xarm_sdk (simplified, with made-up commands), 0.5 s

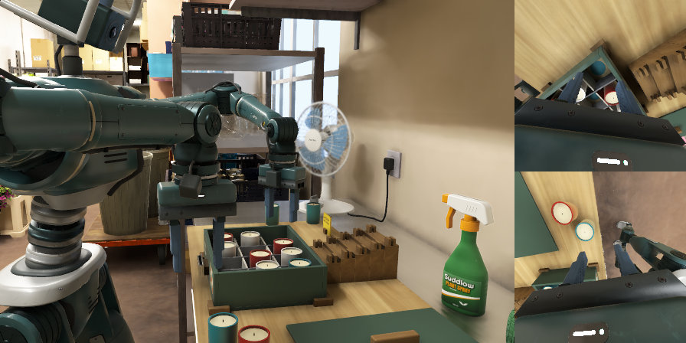R 324 -269 164, 0 0 -100, -95 -30 0, 50. L 463 148 126, 0 0 -100, 80 -60 1, 60. Base. Camera 430 -898 407, -3 99 -16, 100 3 1
right.set_servo_cartesian([323.5, -269.4, 163.9, -180.0, -0.1, -72.4])
right.set_gripper_position(385)
left.set_servo_cartesian([462.5, 148.4, 126.4, 179.6, 0.1, 53.0])
left.set_gripper_position(463)
base.move(0.0, 0.0, 0.0)

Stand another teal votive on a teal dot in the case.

right.set_servo_cartesian([323.7, -269.8, 163.8, -179.9, -0.1, -72.4])
left.set_servo_cartesian([454.6, 270.1, 121.5, 179.8, -0.2, 62.5])
